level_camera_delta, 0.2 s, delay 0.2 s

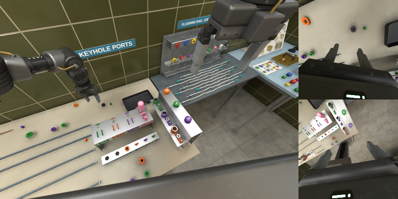R 164 168 228, 0 100 0, 99 0 14, 110. L -342 567 434, -1 100 -1, 100 0 -8, 58. Base. Camera 690, 0 79 61, 100 0 0

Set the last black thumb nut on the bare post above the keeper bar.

R499500499 L519517544501501500500 B500500500
